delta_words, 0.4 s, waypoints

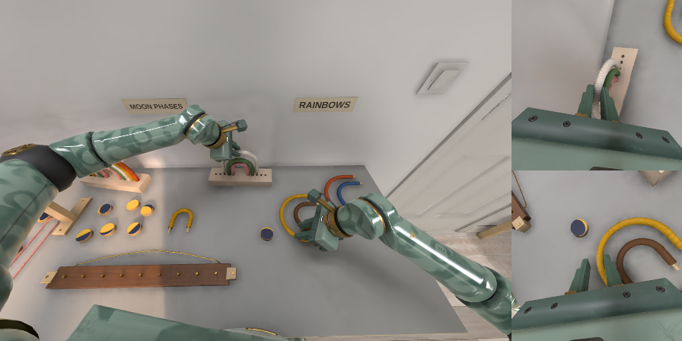R 133 493 207, -46 86 21, 42 0 91, 26. L -67 392 448, 35 81 48, 1 51 -86, 14. Base. Camera 552, 0 74 67, 100 0 0

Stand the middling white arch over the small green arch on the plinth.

R right 0 L down 3 tipaway 0 close 14 B500500500
